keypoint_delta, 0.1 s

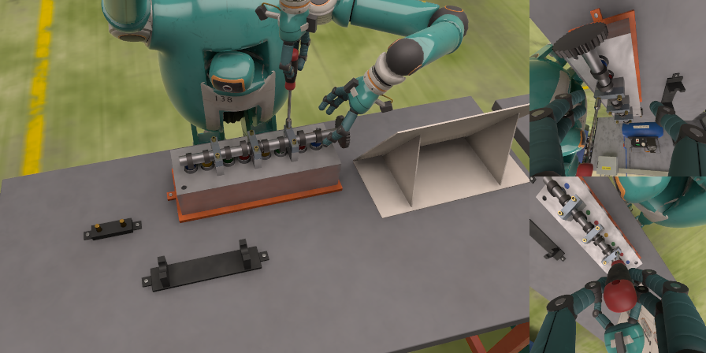R 55 648 820, 2 100 0, 38 -1 92, 19, tips 0 -18 144, 12 22 146, -12 13 144. L 139 771 770, -57 82 4, -6 0 -100, 90, tips 0 54 146, 12 -53 147, -12 -53 147. Base. Camera 991, -1 78 62, 100 1 0

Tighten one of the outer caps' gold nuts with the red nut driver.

R501498501506500513492500486t500523489i500474489m500489496 L500500500500500495500500504t500500500i500500501m500500501 B500500500
